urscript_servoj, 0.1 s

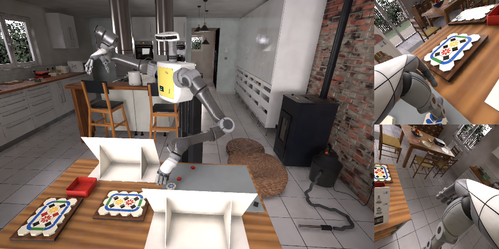R joints 94 59 -48 107 -101 102 -115, 549 -119 1444, 0 0 -100, 100 0 0, 104, tips 9 -10 133, 25 112 135, 7 113 135, -11 113 131. L joints -17 44 -7 112 17 -50 52, 462 493 909, 11 -15 -98, -91 -42 -4, 12, tips 16 -30 123, 18 -71 123, 7 -47 80, -11 -44 72. Torso joints 915. Base. Camera 893 1291 1609, -56 -74 -37, -80 60 1
servoj([1.6485, 1.0279, -0.8422, 1.8711, -1.7715, 1.7774, -2.0020]) # right
rq_move(0) # right
set_thumb([0.009, -0.010, 0.133]) # right
set_index([0.025, 0.112, 0.135]) # right
set_middle([0.007, 0.113, 0.135]) # right
set_ring([-0.011, 0.113, 0.131]) # right
servoj([-0.2979, 0.7598, -0.1230, 1.9514, 0.2963, -0.8758, 0.9086]) # left
rq_move(225) # left
set_thumb([0.016, -0.030, 0.123]) # left
set_index([0.018, -0.071, 0.123]) # left
set_middle([0.007, -0.047, 0.080]) # left
set_ring([-0.011, -0.044, 0.072]) # left
set_torso([0.915])
set_base([0.000, 0.000, 0.0000])

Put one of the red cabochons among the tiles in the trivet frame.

servoj([1.6489, 1.0275, -0.8425, 1.8717, -1.7724, 1.7775, -2.0015]) # right
servoj([-0.4347, 0.6801, -0.0763, 2.0517, 0.1770, -0.9054, 0.9682]) # left
set_thumb([0.016, -0.031, 0.123]) # left
set_index([0.018, -0.070, 0.123]) # left
set_base([0.000, 0.000, 0.0004])
